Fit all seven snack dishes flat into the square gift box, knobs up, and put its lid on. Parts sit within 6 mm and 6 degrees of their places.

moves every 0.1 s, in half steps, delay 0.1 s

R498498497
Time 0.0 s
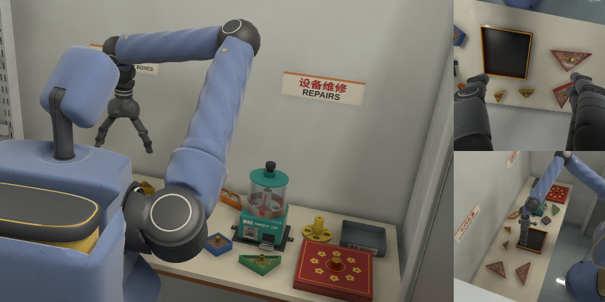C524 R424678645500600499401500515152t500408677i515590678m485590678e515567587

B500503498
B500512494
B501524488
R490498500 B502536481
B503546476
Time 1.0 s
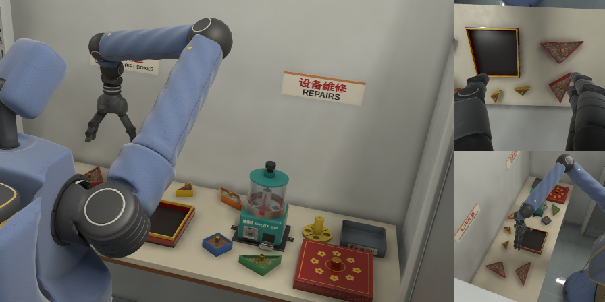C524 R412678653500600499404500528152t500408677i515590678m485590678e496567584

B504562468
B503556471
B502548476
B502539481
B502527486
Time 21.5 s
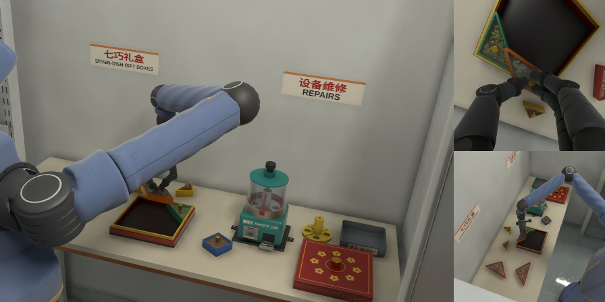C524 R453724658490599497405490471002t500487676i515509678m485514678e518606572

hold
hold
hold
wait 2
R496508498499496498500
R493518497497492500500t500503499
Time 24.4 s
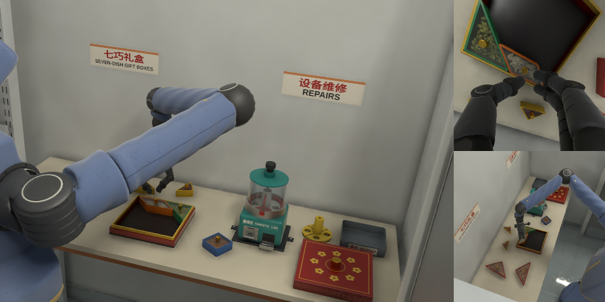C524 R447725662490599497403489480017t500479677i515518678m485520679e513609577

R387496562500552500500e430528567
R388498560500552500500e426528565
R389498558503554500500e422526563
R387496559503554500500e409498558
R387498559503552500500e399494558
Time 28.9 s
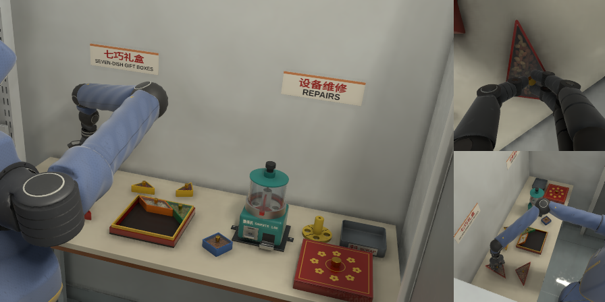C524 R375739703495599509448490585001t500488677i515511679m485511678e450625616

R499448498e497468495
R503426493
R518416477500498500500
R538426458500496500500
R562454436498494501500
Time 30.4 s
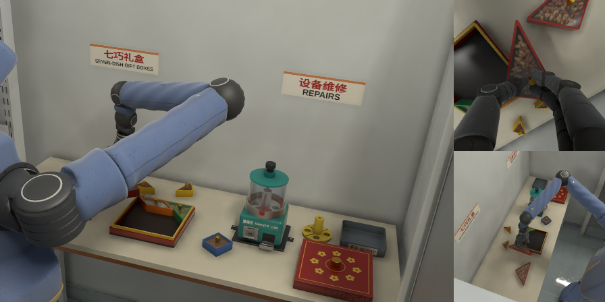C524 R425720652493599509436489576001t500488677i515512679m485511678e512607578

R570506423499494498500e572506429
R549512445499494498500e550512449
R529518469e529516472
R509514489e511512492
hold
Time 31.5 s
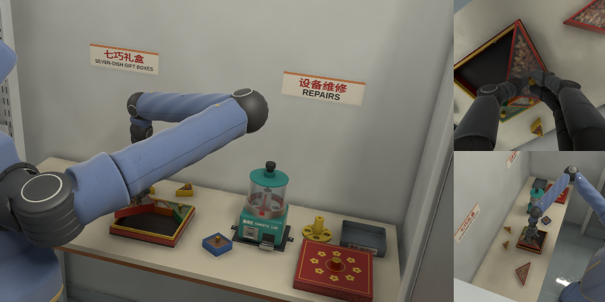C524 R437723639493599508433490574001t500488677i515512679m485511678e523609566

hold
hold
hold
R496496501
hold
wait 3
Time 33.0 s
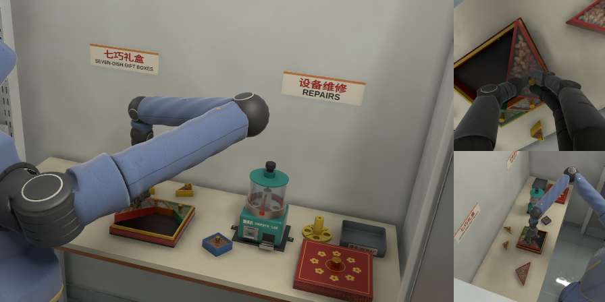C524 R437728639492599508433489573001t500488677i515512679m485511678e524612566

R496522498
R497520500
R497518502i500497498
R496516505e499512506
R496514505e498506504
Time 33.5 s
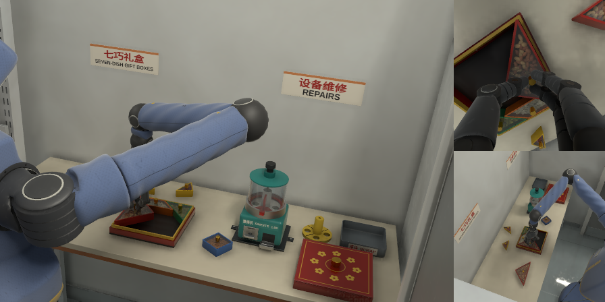C524 R436734639492599508433489573001t500488677i515512678m485511678e524616568

R497510502
R497508500
hold
R499500498
hold
R497500500
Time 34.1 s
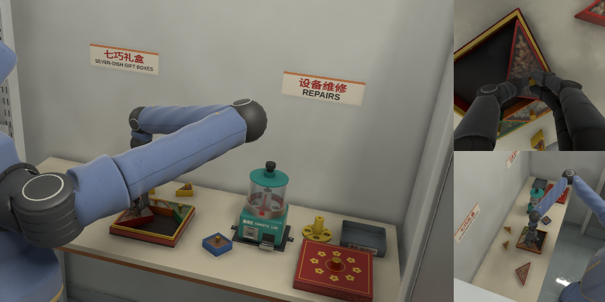C524 R436737640492599508433489573001t500488676i515512678m485511678e523617569

Rt500503499i500496499m500498499
Rt500500499i500499499m500500499
R497498500t500494500i500504500m500505500
Rt500491500i500508500m500509500
R497496500t500490500i500508500m500509500
Rt500491501i500507500
Rt500494501i500503500
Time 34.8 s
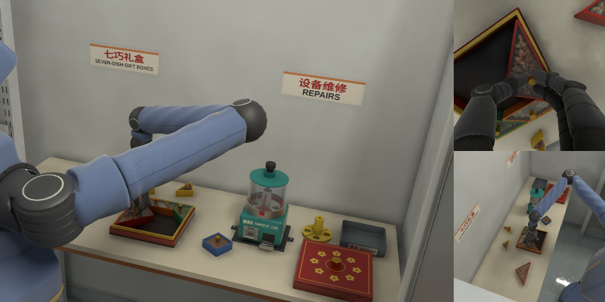C524 R436736640492599508433489573017t500480676i515519678m485519678e523617569

Rt500496501i500501500
hold
R498494497i500499500
R496478498
R490456500500496500500t500500501
R465440506500476500500t500502500
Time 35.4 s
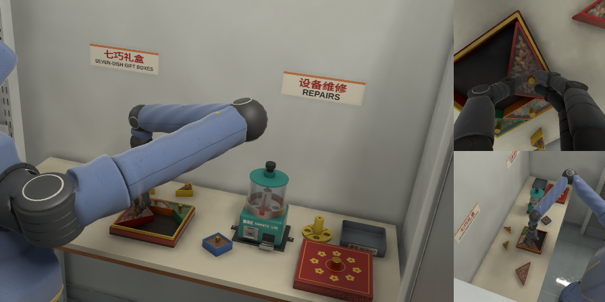C524 R436734640492599508432489573023t500475677i515521678m485521678e524616568

R435436509500454497500e462458530
R400458515500440497500t500502499e436462555
R377482517499436498500e416474572
R368496518499434498500e408488578
R368496518500434500500e402490576
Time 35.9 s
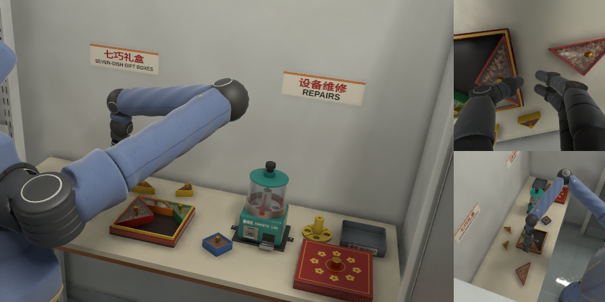C524 R410723644490599503405490528020t500478676i515520678m485521678e505606584

R368498516500434500500e396490572
R370498517500436500500e393492567
R374502517500440500500e394496561
R387510514501448502500e401500551
R423518509501464502500
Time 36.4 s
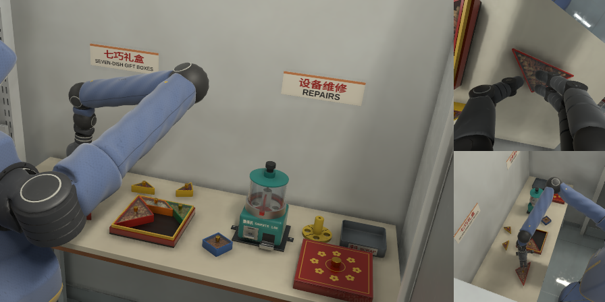C524 R380724648490599497403490477020t500478676i515520678m485521678e481603599

R461522504501480502500
R487514502501492502500
hold
R499498498
hold
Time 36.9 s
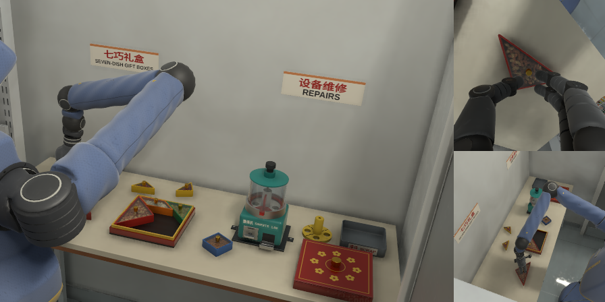C524 R372728649490599496407489464020t500478676i515520678m485521678e471605604

R498502497
R499514496
R501528494
R499536496
R498538497t500504500i500496500m500496500
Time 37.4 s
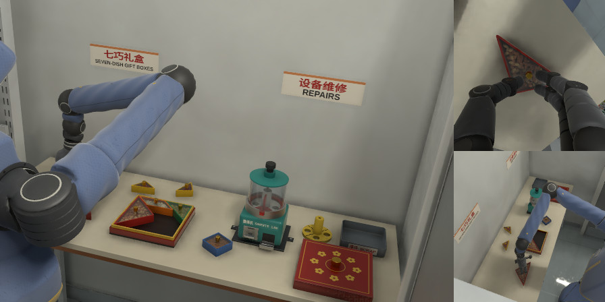C524 R372733649490599496407489464020t500478676i515520678m485521678e471608605

R498536497
R498528497t500504500i500495500m500495500
R497514500t500504500i500495500m500495500
R497504500t500504500i500495500m500495500
Rt500504500i500495500m500495500
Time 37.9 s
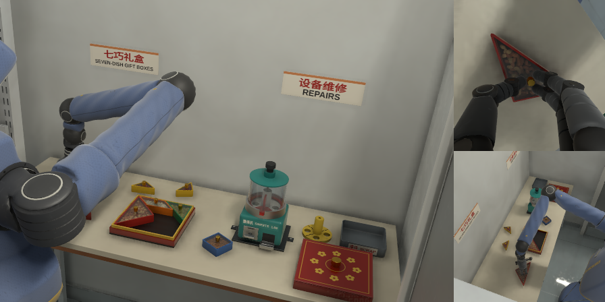C524 R372739648490599496407489464008t500484676i515514678m485515678e471613606

Rt500504500i500495500m500495500
Rt500499500i500495500m500501500
Rt500499500i500498500m500499500
Rt500502499i500499499m500497499
Rt500505498i500498498m500494498
Rm500495498
hold
R499498498t500504499
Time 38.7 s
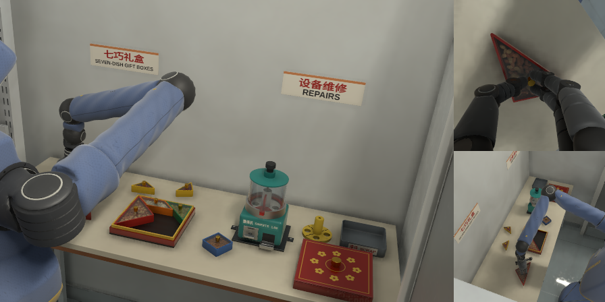C524 R372740648490599496407489464002t500486676i515510677m485512678e471613606

R499488498
R497472500e499482496
R499442498e503460488
R506418495
R536418484
R569434473
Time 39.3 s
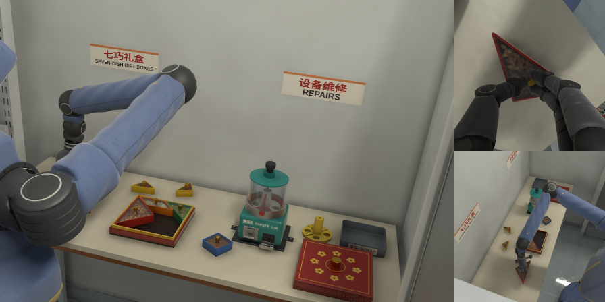C524 R374727648490599497407489464002t500486676i515510677m485512678e475603601

R601462462500502500500e590474443
R617484458e599486436
R623498456499502498500e601496432
R623500456499504498500e602502427
R622498454e600504420
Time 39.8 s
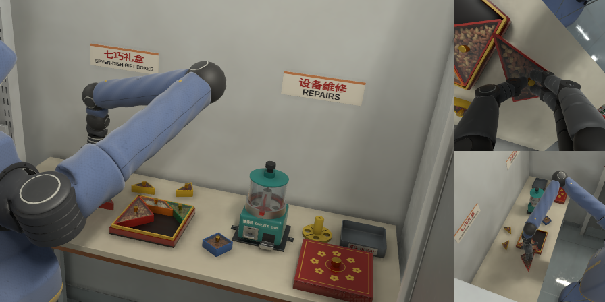C524 R403721637490599497407490466002t500486676i515510677m485512678e502598583

R622496454497502500500e594500415
R622498454497502500500e587500413
R621498455499502498500e583506411
R616500456499502498500e576508411
R607504460499502498500e565510416
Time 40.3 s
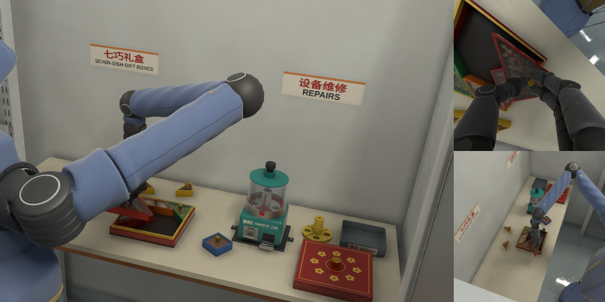C524 R436721625489599497406489468002t500486676i515510677m485512678e525599558

R575512471e545514443
R543518484499502498500e525518473
R515512494
hold
R497496500
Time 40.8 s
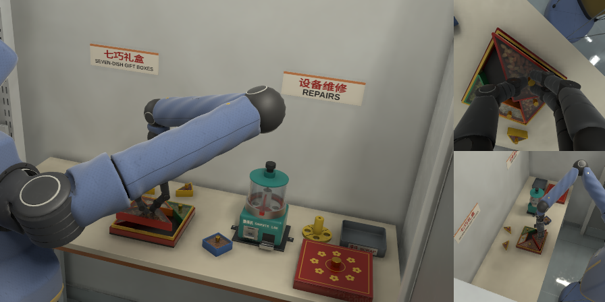C524 R451724620489599496406489469002t500486676i515510677m485512678e532601550

hold
hold
hold
hold
hold
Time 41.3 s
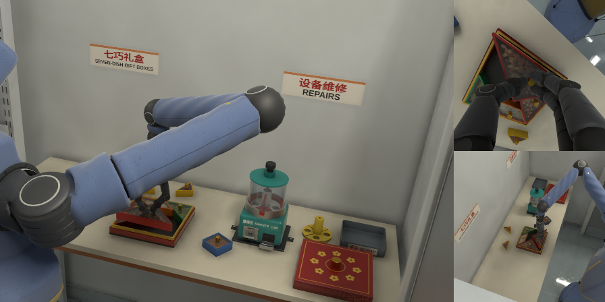C524 R451724620490599496406489469002t500486676i515510677m485512678e532601550

R496508498500498497500i500499500
R498518497500496497500m500497499
R498522497t500503499i500500501
R499520498
R497520500
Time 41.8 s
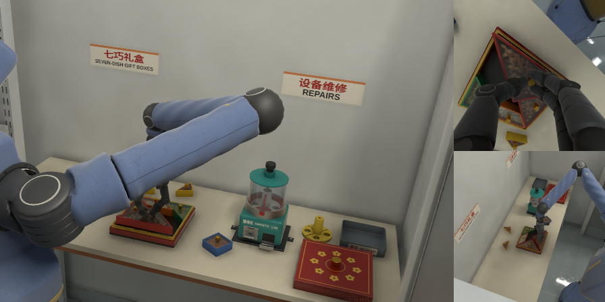C524 R451728619491599496406490467002t500486676i515510678m485512678e532603552

R497520500i500499499
R494520499
R492518499
R492516499e497506507
R492514499e497506507
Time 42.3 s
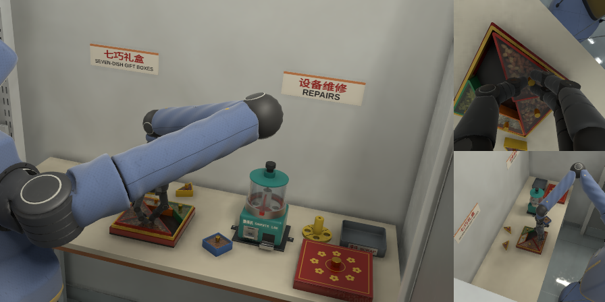C524 R450735619491600496406490467002t500486676i515510678m485512678e531607554

R493510497
R494506499
R497502500
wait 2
Rt500501499m500498499
Rt500499500m500499500
R496498498t500498500i500502500m500502500
R497494500t500497500i500503500m500503500
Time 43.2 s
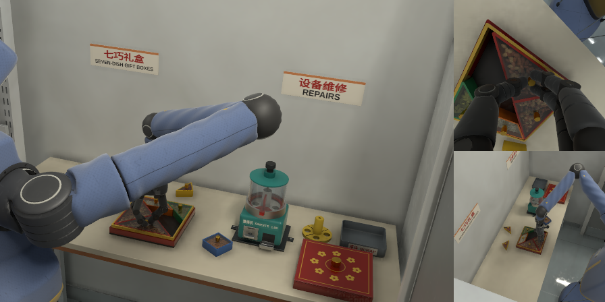C524 R450737619491600496406490467003t500486676i515510677m485512678e531608555

R497480500t500496500i500505500m500505500
R500460503500502500500t500494500i500509500m500508500
R505440521500510500500t500495501i500509501
R514434547500520500500i500506501m500504500
R526454577500528500500e485486513
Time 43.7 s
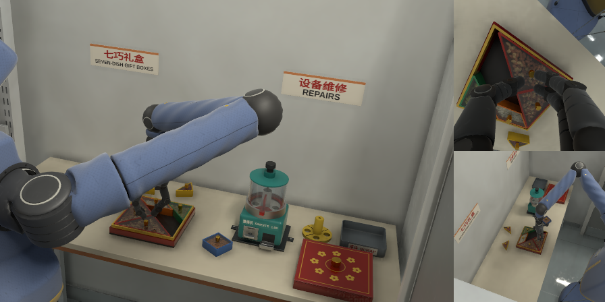C524 R451726624490599497404490474019t500479676i515520678m485521678e531603553

R533480602500534500500t500499500e479500530
R537494614500534500500e475510540
R537496614502532499500e473514544
R538498611502532499500e471516545
R538496611502534499500e467522551
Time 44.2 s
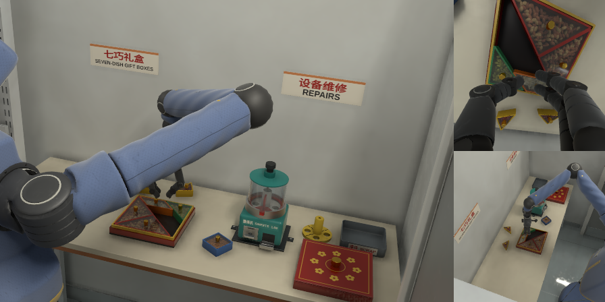C524 R462724653489599499401489504020t500478676i515520678m485521678e523604564

R538496611502534499500e462524554
R539498612502534499500e458522555
R539500612503532498500e453524558
R536498612503532498500e447528563
R533502604503530498500e444530562
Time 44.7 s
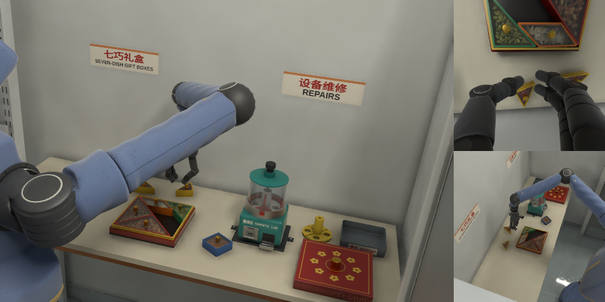C524 R472724684489599502407489534020t500478676i515520678m485521678e511609579

R529508592503526498500e445532557
R520518562503518498500
R511522532503510498500
R503514510
R498504501502502499500
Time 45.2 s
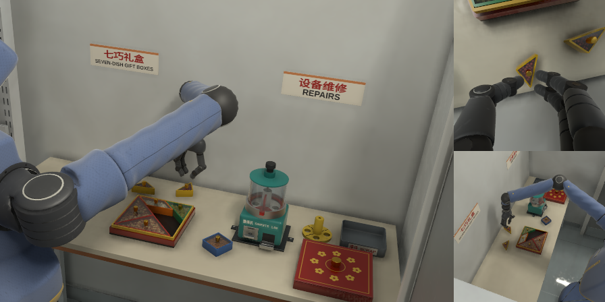C524 R478728698490599505412489547020t500478676i515520678m485521678e503615588

hold
hold
R496514498
R495528496
R495538494
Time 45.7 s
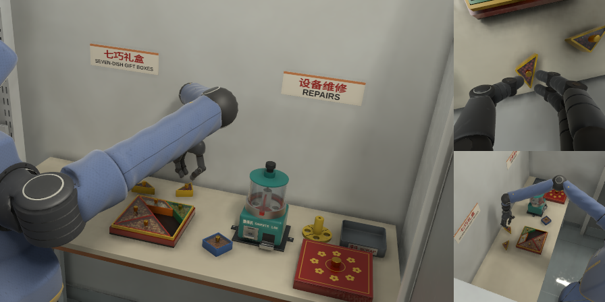C524 R477731698491599505413489548020t500478676i515520678m485521678e503617588

R497536495t500504500i500495500m500496500
R498532497m500495500
R497526500t500504500i500494500m500495500
R497514500t500504500i500494500m500495500
Rt500504500i500494500m500495500
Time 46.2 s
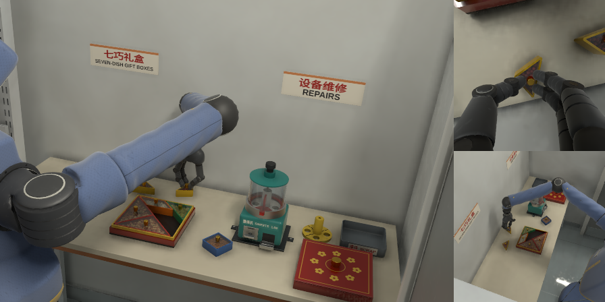C524 R477739698491599505413489548011t500482676i515515678m485516678e504622589

Rt500504501i500494500m500495500
Rt500504501i500494500m500494500
Rt500501500i500498499m500498499
Rt500503498i500497498m500497498
hold
Rt500505498i500495498m500495498
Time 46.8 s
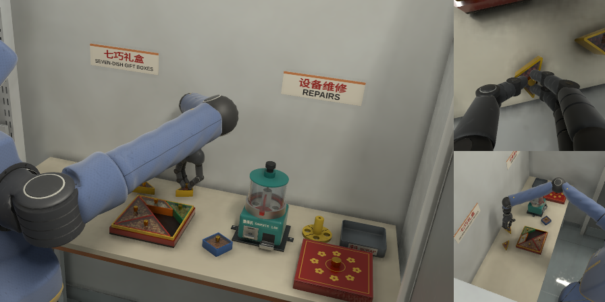C524 R477739698491599505413490548003t500486677i515510679m485512678e504622589

Rm500495499
R496498498
R496496498
R496488498
R497476500
R497450500e493474500
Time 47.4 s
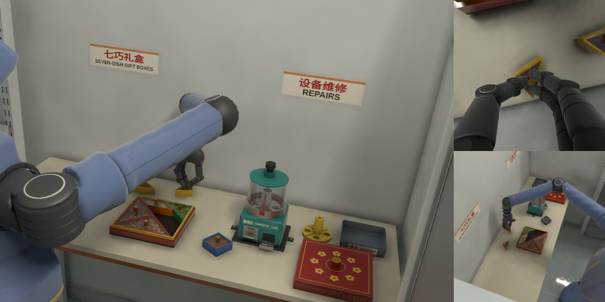C524 R477738698491599505413489547001t500486676i515509678m485511678e504621589

R495428494500504500500e495464496
R489420474500520500500e515464480
R479430451500540500500e536474462
R470452421500558500500e558490446
R458478397498566501500e566508441
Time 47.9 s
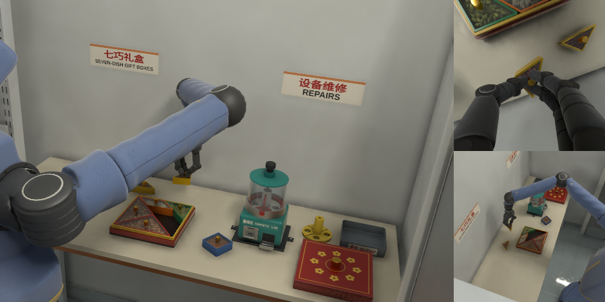C524 R474722691492599507424489564001t500486676i515509678m485511678e509613582

R454494388498566501500e564514439
R453498386498566501500e556516445
R452498385500566503500e547516452
R452500385500564503500e537508456
R455504392497558502500e520478466
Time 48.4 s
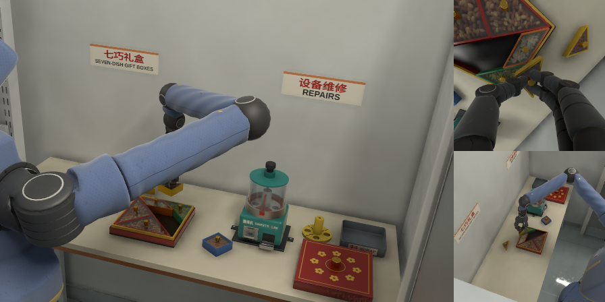C524 R463720661498599511475488596001t500486676i515509678m485511678e525614566

R460508406497550502500e503448476
R471514435497536502500e496460488
R483518466498522501500
R493512487498510501500
R498504497
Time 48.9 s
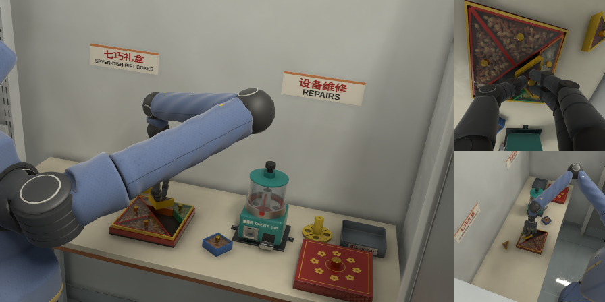C524 R456724643501599511510489599001t500486676i515509678m485511678e527607560

R497498500498500501500
hold
hold
R497496500
hold
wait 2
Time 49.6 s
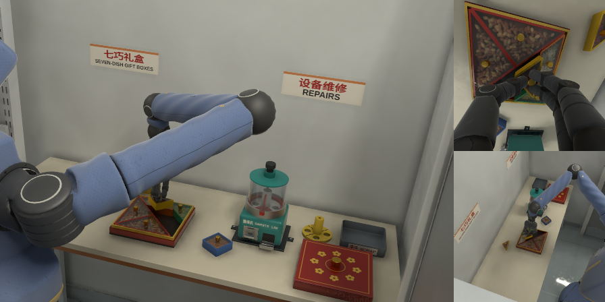C524 R456724643501599510510490599001t500486676i515509678m485511678e527607560

R496506501t500504499i500497499
R495516503500498500500
R497522502m500497499
R498522501500498500500
R497522500t500503499
R497520500
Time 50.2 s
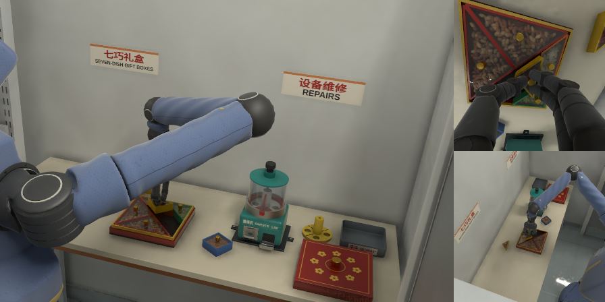C524 R456729644500599510509490599002t500486677i515509678m485511679e527610562

R496518501
R494516502
R494516502500502500500e496510508
R494514502
R494510502
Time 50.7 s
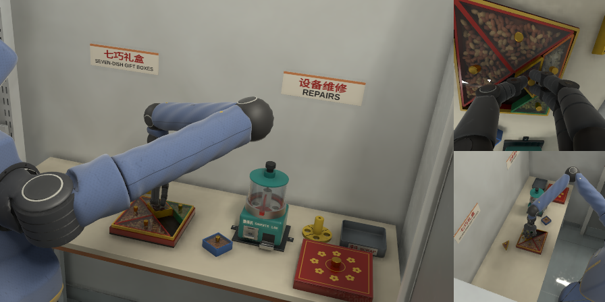C524 R455735645500600510509490599002t500486677i515509678m485511679e527614564

R496508501
hold
hold
Ri500498499
R498496497t500500499i500501499m500500499
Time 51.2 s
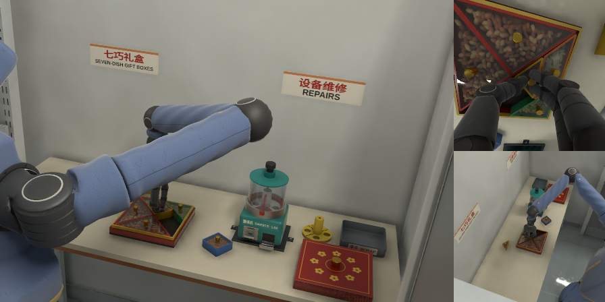C524 R455736645500599510509490599001t500486677i515509678m485511679e526615564

Rt500495500i500507500m500505500
R497496500t500492500i500511500m500508500
Ri500511501m500509500
Rt500495500i500508500
Rt500498500i500503500m500503500
